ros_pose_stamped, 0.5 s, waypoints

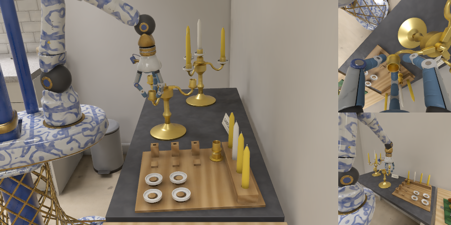R 393 -123 223, 4 2 -100, 100 -7 4, 43, tips 0 -29 147, 25 15 146, -26 15 147. Base. Camera 74 -1270 653, 29 87 -40, 94 -34 -6
pose: {position: {x: 0.3928, y: -0.1228, z: 0.2228}, orientation: {x: 0.731, y: 0.682, z: 0.020, w: 0.007}}
gripper: {position: 0.0429}
thumb: {thumb_x: 0.0000, thumb_y: -0.0294, thumb_z: 0.1465}
index: {index_x: 0.0253, index_y: 0.0145, index_z: 0.1464}
middle: {middle_x: -0.0258, middle_y: 0.0147, middle_z: 0.1466}
base: {forward: 0.0000, left: 0.0000, turn_left: 0.000}

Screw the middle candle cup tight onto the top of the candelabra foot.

pose: {position: {x: 0.3995, y: -0.1303, z: 0.2692}, orientation: {x: 0.731, y: 0.682, z: 0.019, w: 0.012}}
gripper: {position: 0.0463}
thumb: {thumb_x: 0.0000, thumb_y: -0.0314, thumb_z: 0.1465}
index: {index_x: 0.0273, index_y: 0.0155, index_z: 0.1464}
middle: {middle_x: -0.0268, middle_y: 0.0157, middle_z: 0.1466}
base: {forward: -0.0001, left: 0.0002, turn_left: 0.000}
